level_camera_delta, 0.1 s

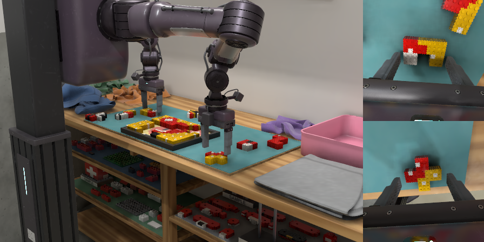R 95 482 1383, 0 100 0, 65 0 -76, 82. L -131 499 1940, 0 100 0, -69 0 72, 82. Base. Camera 538, -1 28 96, 100 2 0

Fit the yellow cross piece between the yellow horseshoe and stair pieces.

R500500500500500500500 L500504500500500500500 B500500500
